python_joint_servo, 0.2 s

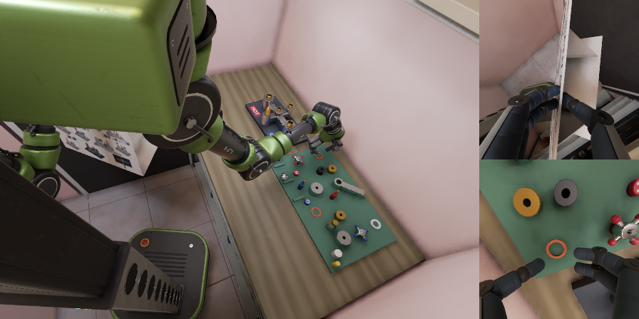R joints 51 26 71 -22 -62 -145, 434 -710 896, 0 1 -100, -14 99 1, 38, tips 0 -28 129, 12 28 130, -12 27 131. L joints -8 -4 142 -5 -103 160, 406 222 1072, -4 29 -96, 94 -32 -13, 0, tips 0 8 145, 12 -6 145, -12 -7 146. Torso joints 702. Base. Camera -175 -321 1671, 56 -4 -82, 5 -100 8
right.servo_j([0.887, 0.445, 1.234, -0.379, -1.090, -2.525])
right.gripper.move(0.038)
right.move_thumb(0.000, -0.028, 0.129)
right.move_index(0.012, 0.028, 0.130)
right.move_middle(-0.012, 0.027, 0.131)
left.servo_j([-0.141, -0.075, 2.481, -0.093, -1.796, 2.791])
left.gripper.move(0.000)
left.move_thumb(0.000, 0.008, 0.145)
left.move_index(0.012, -0.006, 0.145)
left.move_middle(-0.012, -0.007, 0.146)
torso.move(0.702)
base.move(0.000, 0.000, 0.000)

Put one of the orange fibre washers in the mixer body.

right.servo_j([0.885, 0.443, 1.222, -0.388, -1.074, -2.516])
right.move_thumb(0.000, -0.028, 0.130)
right.move_index(0.012, 0.027, 0.130)
right.move_middle(-0.012, 0.028, 0.131)
left.servo_j([-0.141, -0.074, 2.483, -0.093, -1.799, 2.791])
left.move_thumb(0.000, -0.016, 0.131)
left.move_index(0.012, 0.019, 0.130)
left.move_middle(-0.012, 0.016, 0.133)
